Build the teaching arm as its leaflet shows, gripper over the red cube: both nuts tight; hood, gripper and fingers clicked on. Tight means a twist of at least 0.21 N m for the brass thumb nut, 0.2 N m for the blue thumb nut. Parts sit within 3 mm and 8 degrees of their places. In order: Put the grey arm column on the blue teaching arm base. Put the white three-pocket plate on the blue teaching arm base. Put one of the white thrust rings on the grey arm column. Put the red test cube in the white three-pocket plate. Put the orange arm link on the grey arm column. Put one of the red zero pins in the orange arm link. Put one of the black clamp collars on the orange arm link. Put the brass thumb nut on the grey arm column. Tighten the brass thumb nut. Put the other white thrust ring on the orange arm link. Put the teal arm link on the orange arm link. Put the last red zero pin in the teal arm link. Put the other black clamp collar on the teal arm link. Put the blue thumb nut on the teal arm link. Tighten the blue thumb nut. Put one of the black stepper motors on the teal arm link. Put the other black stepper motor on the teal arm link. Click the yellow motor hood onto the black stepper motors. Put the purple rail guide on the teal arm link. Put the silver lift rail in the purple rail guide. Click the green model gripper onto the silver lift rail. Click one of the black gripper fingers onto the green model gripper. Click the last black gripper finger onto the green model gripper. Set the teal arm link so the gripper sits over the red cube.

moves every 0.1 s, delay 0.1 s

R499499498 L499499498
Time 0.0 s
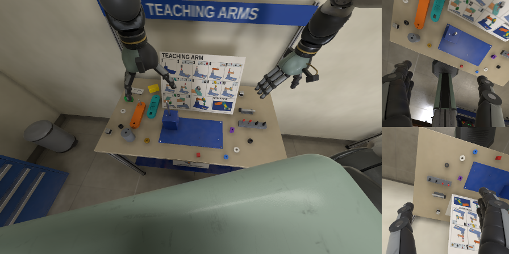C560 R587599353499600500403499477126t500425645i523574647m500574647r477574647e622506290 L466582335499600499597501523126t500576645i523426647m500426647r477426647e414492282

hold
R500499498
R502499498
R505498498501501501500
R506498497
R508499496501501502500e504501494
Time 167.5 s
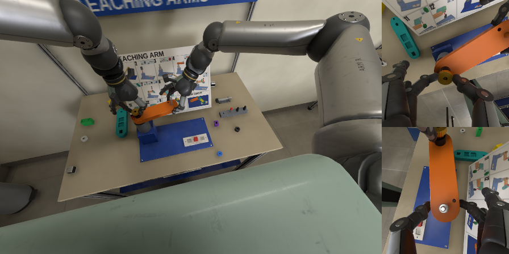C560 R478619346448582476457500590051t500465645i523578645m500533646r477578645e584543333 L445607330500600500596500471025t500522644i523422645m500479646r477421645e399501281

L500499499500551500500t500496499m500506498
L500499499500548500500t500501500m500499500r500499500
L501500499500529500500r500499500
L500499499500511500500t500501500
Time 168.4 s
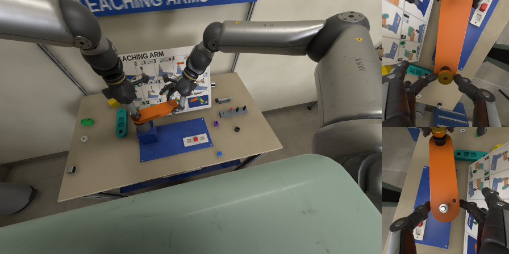C560 R478619346448582475457499590051t500465645i523578645m500533646r477578645e584543333 L445607330500600499549500413033t500526645i523422645m500476646r477421645e400500280

L499499500t500501500i500485491m500498500r500486492
L499499499500488500500i500480488r500483489
L500499499500467500500i500484489r500487491
L500499499500454500500i500490493r500489492
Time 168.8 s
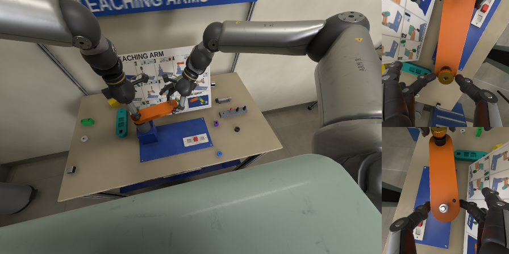C560 R478619346448582476457499590051t500465645i523578645m500533646r477578645e584543333 L445607330500600500556500417037t500528644i523409638m500473646r477409638e399500280

L500500499500449500500i500495496r500493494
L500500499500448500500
L500500499500449500500r500498498e496508503
L500499499500449500500
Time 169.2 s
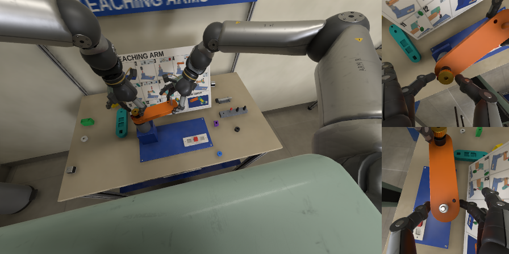C560 R478619346448582476457499590051t500465645i523578645m500533646r477578645e584543333 L445607330500600500597500477038t500528645i523400631m500473646r477399630e396505281

L501499499500449500500i500498498
L500500499500449500500
L500500500500449500500i500498498
L500499500500449500500i500497497e498507503
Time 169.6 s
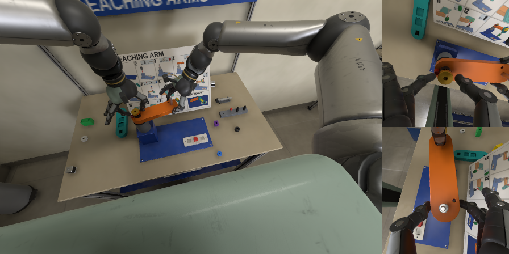C560 R478619346448582476457499590051t500465645i523578645m500533646r477578645e584543333 L445607330500600500586500551038t500528645i523399631m500473646r477398629e394508282

L500499499499448500500t500501500
L501499498500449499500
L500500499500449500500e497508503
L500500499499449500500e502501503
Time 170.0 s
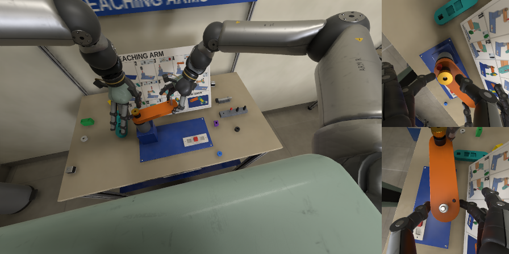C560 R478618346448582476457499590051t500465645i523578645m500533646r477578645e584543333 L445607330500600500524500597038t500529645i523399631m500473646r477398629e392512283

L501500499500449500500e504496501
L501499499500449500500
L500499499500449500500e499505502
L499500499500449500500e503498501
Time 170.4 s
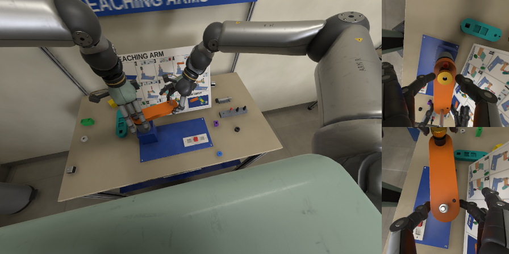C560 R478619346448582475457499590051t500465645i523578645m500533646r477578645e584543333 L445607330500600500449500586039t500529645i523399631m500473646r477398629e392512283

L500499499500449500500
L501499499499449500500e499504502
L500500499499449499500e502501502
L500499500500448500500e503496500
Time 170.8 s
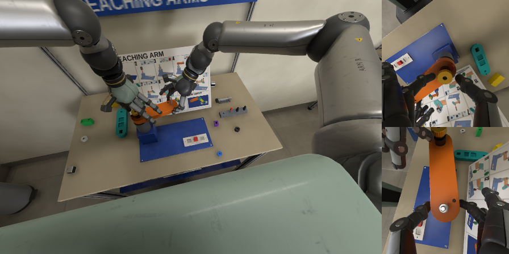C560 R478619346448582476457499590051t500465645i523578645m500533646r477578645e584543333 L445607330500600500403500526039t500529645i523399631m500473646r477398629e392513284

L500499499500448500500
L501500498500449500500e499505502
L500500499500449500500e503497501
L500499500500449500500e503497501
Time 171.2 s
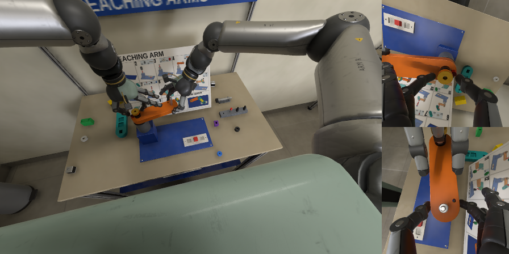C560 R478619346448582476457499590051t500465645i523578645m500533646r477578645e584543333 L445607330500600500414500450039t500529645i523399631m500473646r477398629e392513284

L500499499500449500500
L500500498500448499500t500497500i500498498m500502500e497508502
L500500499500449499500t500496500m500504500
L500499499500461500500t500496500
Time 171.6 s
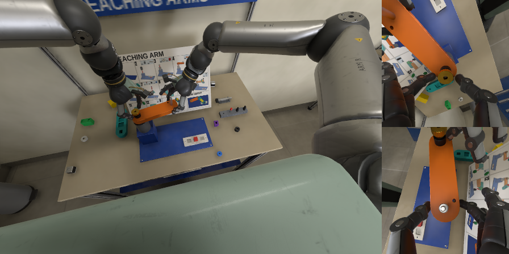C560 R478619346448582476457499590051t500465645i523578645m500533646r477578645e584543333 L444607330500600500474500403038t500529645i523400631m500473646r477398629e391514284

L500499499500481500500t500496500m500504500
L501499499500495500500t500496500m500504500
Lt500501500
L500500499500512500500t500498500
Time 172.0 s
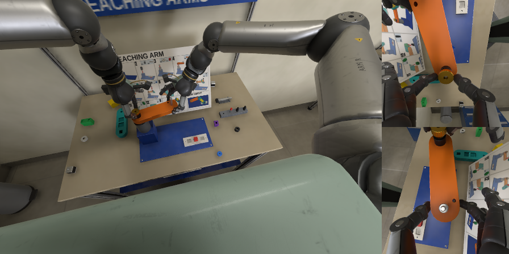C560 R478619346448582476457499590051t500465645i523578645m500533646r477578645e584543333 L445607330500600500510500401030t500525645i523400632m500478646r477398629e390515284

L500500499500533500500t500493498i500500499m500511497r500504503e504494500
L500499499500547500500t500486496i500503502m500519493r500506505
L501499499500551500500t500485495i500505504m500522491r500506505
L501499499500551500500t500484495i500505504m500524491r500506505e504493499
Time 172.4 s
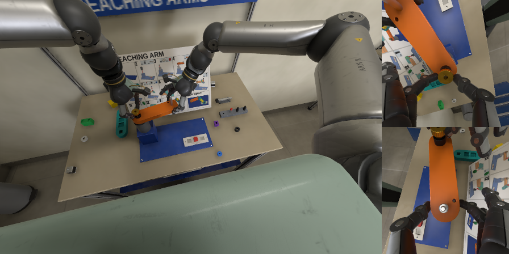C560 R478619346448582475457500590051t500465645i523578645m500533646r477578645e584543333 L444608330500600500469500405027t500523645i523403634m500479646r477401631e391513283

L501499499501551500500i500504503r500506505
L501499498501552500500r500507505e506491499
L501499498500552500500i500502501r500507504
L501499498500551500500i500502501m500524490r500507504
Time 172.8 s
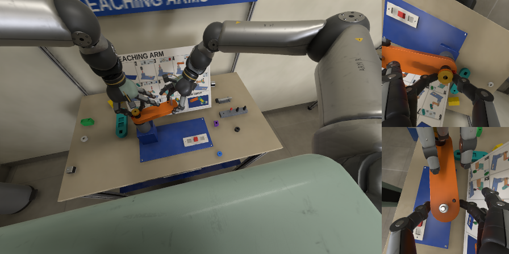C560 R478619346448582475457500590051t500465645i523578645m500533646r477578645e584543333 L445608331500600500411500455025t500522644i523409639m500479646r477407637e393510282

L500499498500551500500r500507504e506492499
L500499498501552501500i500503502r500507504
L500499497501552501500i500504503r500507504
L499499498500552500500r500506503e507491499
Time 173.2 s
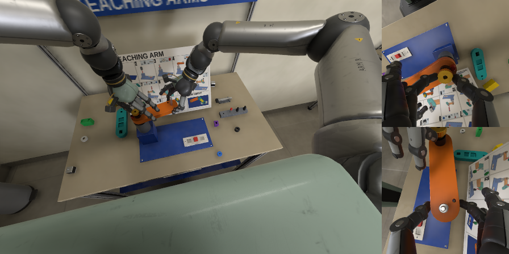C560 R478619346448582475457500590051t500465645i523578645m500533646r477578645e584543333 L445608331500600500405500530025t500522645i523412640m500479646r477416642e395506282

L499499498500551500500i500501500
L498499498500550501500i500498498r500503501
L498499498501551501500e503499501
L498499499501551500500
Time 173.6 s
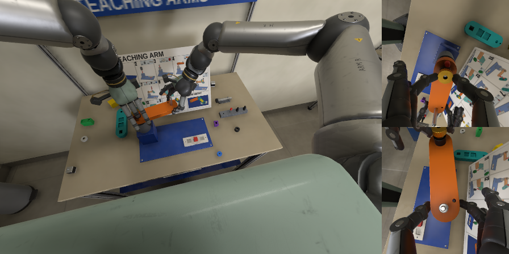C560 R478619346448582475457499590051t500465645i523578645m500533646r477578645e584543333 L445608330500600500454501589025t500522645i523416643m500479646r477422645e397503281

L497499499500551500500
L497499499500551501500e500503502
L498499500501551501500
L497499500501551500500
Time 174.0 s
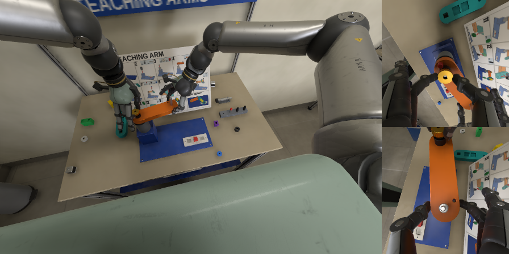C560 R477619346448582476457499590051t500465645i523578645m500533646r477578645e584543334 L445608330500600499531501595025t500522645i523417643m500479646r477423645e397502281

L498499500501551500500e499502501
L498499501501550500500
L498499502501551500500e500501501
L499499501501552500500e500503502
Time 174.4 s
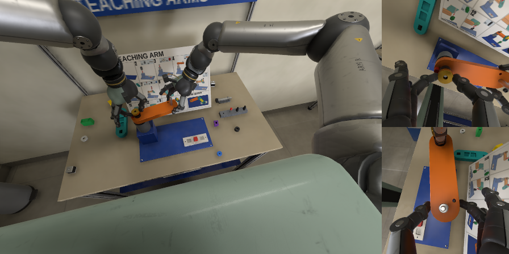C560 R478619347448582476457499590051t500465645i523578645m500533646r477578645e584543334 L445608330500600499588500547025t500522645i523417643m500479646r477423645e398502281

L499499502501551500500
L499499502501551500500e502499501
L500499502501551500500e500502502
L500499502501551500500t500492497i500497498m500512496
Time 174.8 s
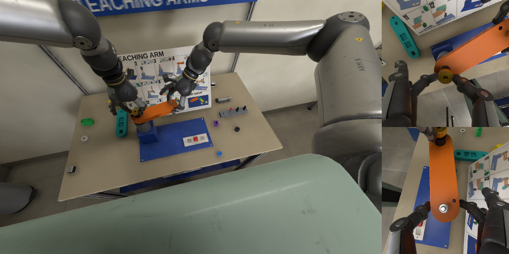C560 R478619347448582476457499590051t500465645i523578645m500533646r477578645e584543334 L445608330500600499595500470025t500522645i523417643m500479646r477423645e398502281

L501499502501551500500t500501500i500499500m500501500
L501499501501539500500m500499500
L501499500500519500500
L500499499500505500500t500500499m500499500
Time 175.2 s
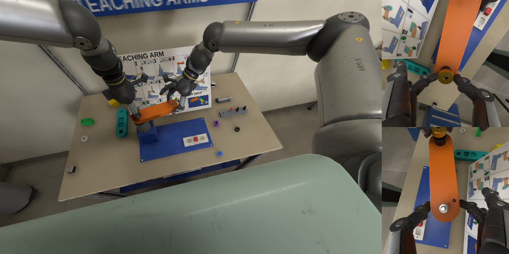C560 R478619347448582475457500590051t500465645i523578645m500533646r477578645e584543334 L445608330500600500553500415029t500525645i523417644m500478646r477423645e399501281

Lt500501500m500499500r500498499
Lt500504500i500497498m500495500r500495498
Lt500505500m500496500
Lt500504500i500498499
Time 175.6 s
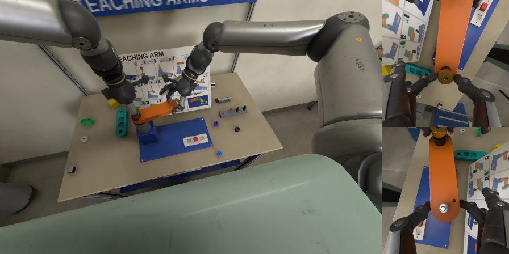C560 R478619346448582475457500590051t500465645i523578645m500533646r477578645e584543333 L445608330500600500549500413032t500526645i523416643m500476646r477421644e399500280

Lt500502500i500491494r500489494
Li500490493r500486492
Li500493495r500487491
L501499499500488500500i500491493m500499500r500490493
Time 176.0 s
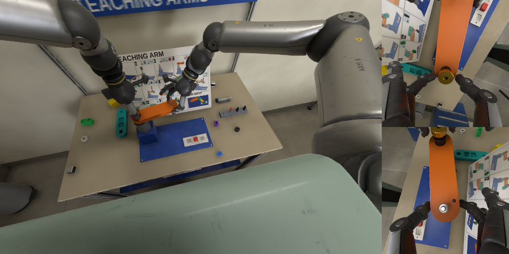C560 R478619346448582475457500590051t500465645i523578645m500533646r477578645e584543333 L445608330500600500549500413038t500529645i523408638m500473646r477410639e399500280

L501499499500467500500r500492493
L500500499500453500500i500493494
L500500499499449500500r500496497
L500499500500449500500e497508504
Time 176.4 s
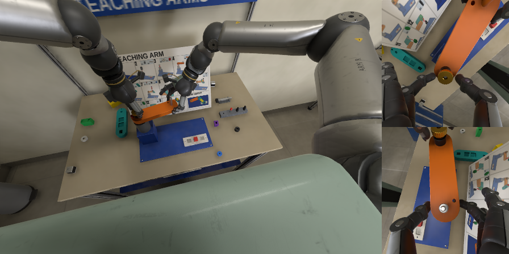C560 R478619346448582476457499590051t500465645i523578645m500533646r477578645e584543333 L445608330500600500581500441039t500529645i523400632m500473647r477400631e397503281

L500500500500450500500i500498498r500499499
L500500499500450500500
L501500499500448500500
L500499499500449500500i500497498e497508503
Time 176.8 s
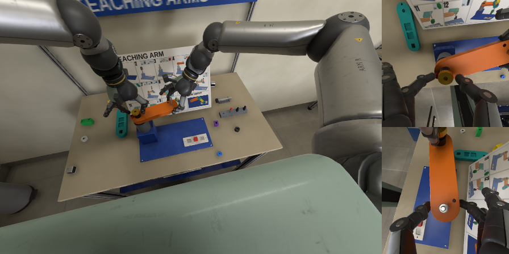C560 R478619346448582476457499590051t500465645i523578645m500533646r477578645e584543333 L445608330500600500599500515039t500529645i523399631m500473647r477398630e395507282

L500499499500449500500
L501499499500448500500i500498498
L500500499500449500500e497508503
L500500499500449500500
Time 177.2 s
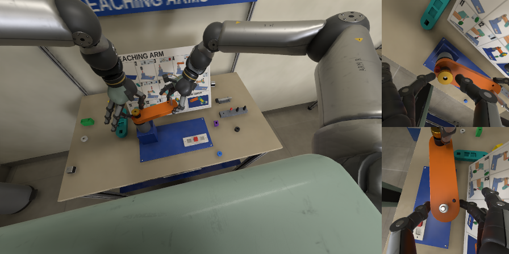C560 R478619346448582476457500590051t500465645i523578645m500533646r477578645e584543333 L445607330500600500559500580039t500529645i523398629m500473647r477398629e393511283

L500499499500449500500
L500500499499449499500e502500501
L501500499500449499500e504495500
L501499499500449500500
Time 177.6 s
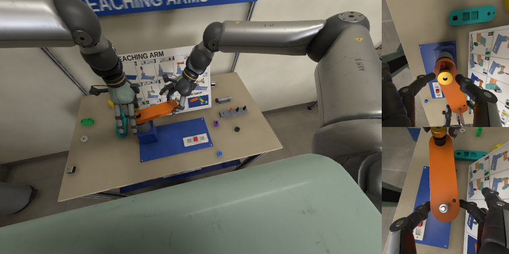C560 R478619346448582475457500590051t500465645i523578645m500533646r477578645e584543333 L445608330500600500486500599039t500529645i523397629m500473647r477398629e392512283

L501499499500449500500e499506503
L499500500499449500500e503498501
L500499499499449500500
L500499499500449500500e499504502
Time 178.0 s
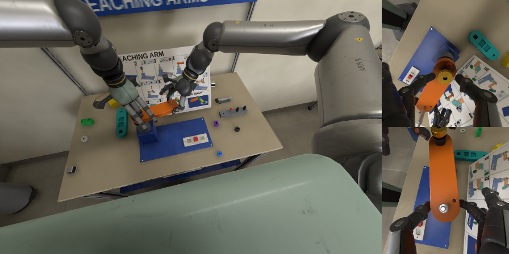C560 R478619346448582475457500590051t500465645i523578645m500533646r477578645e584543333 L445608330500600500420500560039t500529645i523397629m500473647r477398629e392512283

L500500499500449500500e501498500
L500499499500449500500e503496500
L500499499500449500500
L501500499500449500500e498506503
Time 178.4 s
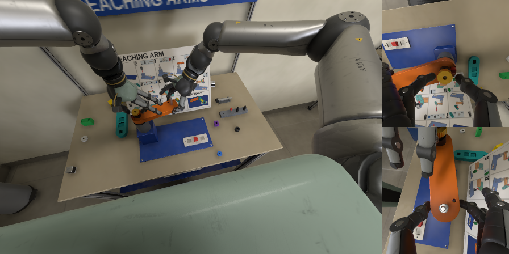C560 R478619346448582475457500590051t500465645i523578645m500533646r477578645e584543333 L445608330500600500401500486039t500529645i523397629m500473647r477398629e392512283

L500500499500449500500e503497501
L500499499500449499500
L500499499500449500500e499504501
L500500499499448500500t500497500m500503500
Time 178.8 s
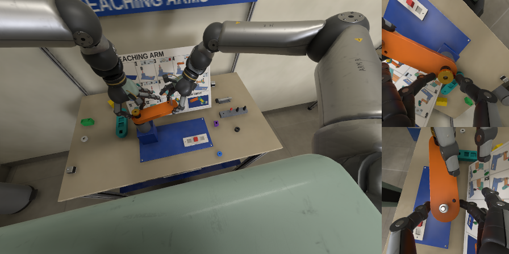C560 R478619346448582475457500590051t500465645i523578645m500533646r477578645e584543333 L445608330500600500439500421039t500529645i523397629m500473647r477398629e392513283

L501499499500449500500t500495500m500505500e499506503
L500500499500460500500e500500501
L500499499500481500500t500495500m500505500
Lt500499500m500501500
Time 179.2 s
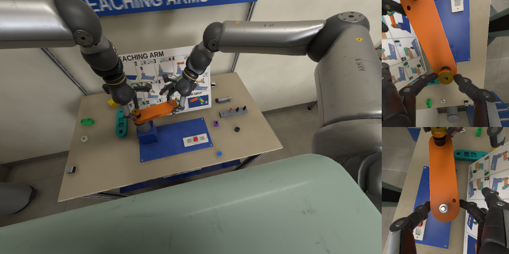C560 R478619346448582475457500590051t500465645i523578645m500533646r477578645e584543333 L445608330500600500506500400032t500526645i523397629m500476646r477398629e391514284

Lt500492497i500502502m500512496r500502502
L500500499500512500500t500484494i500506505m500524490r500505504e504494499
L500500499500532500500r500506505
L501499499500546500500t500484494i500506505m500524490r500506505e505490498
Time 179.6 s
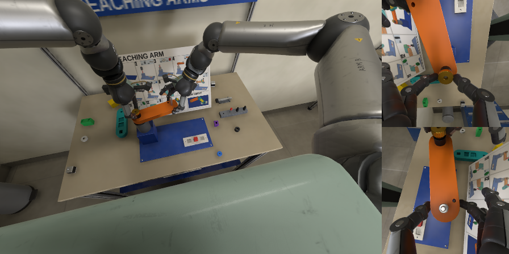C560 R478619346448582475457500590051t500465645i523578645m500533646r477578645e584543333 L445608330500600500503500400026t500523644i523399630m500479646r477399631e392513284

L500499499500551500500t500483494i500506505m500525489r500506505
L500499499500551500500t500480492i500506505m500529486r500507505
L500499499500550500500t500478491i500507505m500533484r500507504
L500499499501551500500t500476489m500536481r500507504
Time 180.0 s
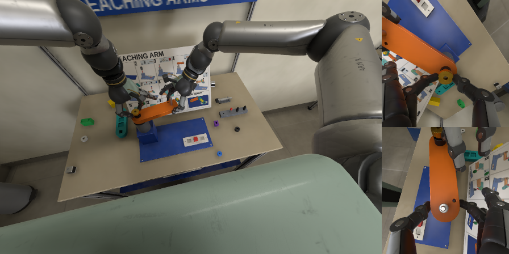C560 R478619346448582475457500590051t500465645i523578645m500533646r477578645e584543333 L445608330500600500435500424025t500523644i523406636m500480645r477407637e394509283

L500499499501551500500r500507504
L500499499500551500500t500477490i500504502m500535482r500507504
L500499499500552500500i500504502r500507504e507491499
L500499499500551500500i500505503r500507503
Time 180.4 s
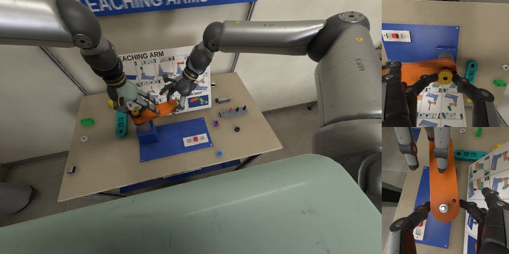C560 R478619346448582475457500590051t500464645i523578645m500533646r477578645e584543333 L445608330500600500400500491024t500522644i523412640m500480645r477415641e395507282

Rm500482497 L500499499500551500500i500505503
L500499499501551500500e508491499
L500499499501552500500
L500499499501552501500e504497501
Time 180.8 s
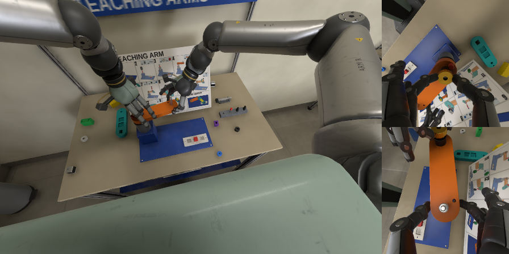C560 R478619346448582475457500590051t500464645i523578645m500533646r477578645e584543333 L445608330500600500422501563024t500522644i523417643m500480645r477422644e397503281

L500499499500551500500e498506503
L500499500500551500500
Rt500511498m500483497 L500499500501551500500e501500501
Rm500484497 L500499499501552500500e499503501
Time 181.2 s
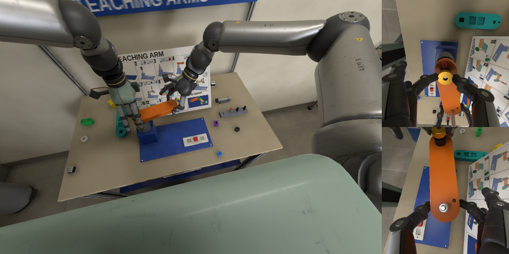C560 R478618346448582476457500590051t500464645i523578645m500533646r477578645e584543333 L445608330500600499489501599024t500522644i523418644m500480645r477422645e398503281

L500499499501551500500
L500499500501551500500e502499501
L500499500501551500500e500501502
L500499499501551500500
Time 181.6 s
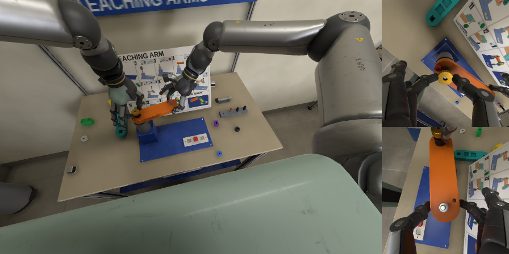C560 R478618346448582476457500590051t500464645i523578645m500533646r477578645e584543333 L445608330500600500561500579025t500522644i523418644m500480646r477422645e398502281

L502499497500553500500e503499501
L503499495500553500500e500503502
R501503497500500500500 L503499493500551500500t500479491m500531484r500500501
R501503498 L502500493500551500500m500530485e500502502
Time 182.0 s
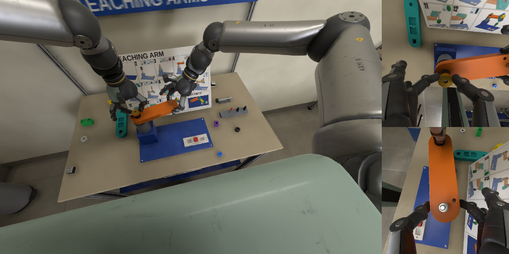C560 R478619346448582475457500590051t500464645i523578645m500533646r477578645e584542333 L444608331500600500599500513022t500522644i523418644m500482645r477422645e398502280

L501500490499552501500t500482493m500525488e499503502
L498500487499540501500t500486495m500520491
L496500486498520501500t500491496m500514494r500501500
L494500488t500494498m500510496
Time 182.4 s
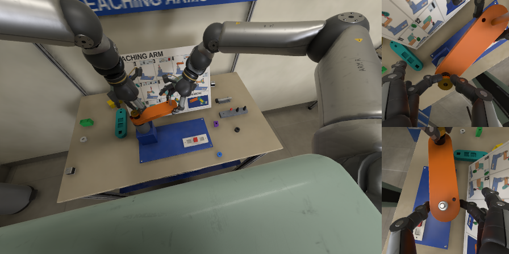C560 R477619345447581475457500590051t500464645i523578645m500533647r477578645e584543332 L446608331501600501584500445014t500518643i523418644m500486644r477422645e398502280

Lt500496498m500509496
Lt500497499m500510496
R500501498 Lt500498499m500506498
Lt500499500m500501500
